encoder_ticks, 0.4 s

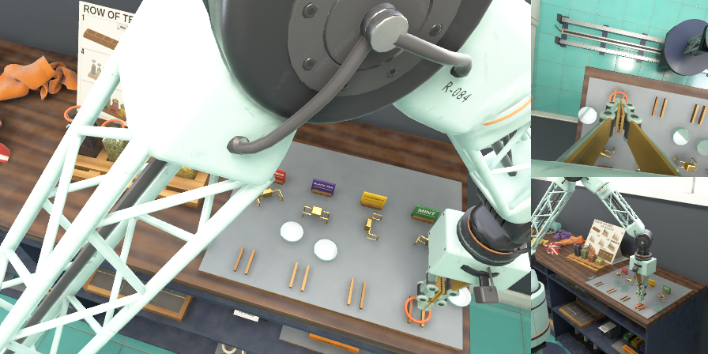R joints 56 33 107 1 41 -60, 440 -594 902, 0 2 -100, -5 100 2, 0. Torso joints 22. Base. Camera 50 -351 1656, 60 15 -78, 29 -96 4
2682,2421,3268,2062,2513,1370,0,22,0,0,2048

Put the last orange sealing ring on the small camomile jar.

2679,2428,3275,2049,2491,1383,0,22,0,0,2048
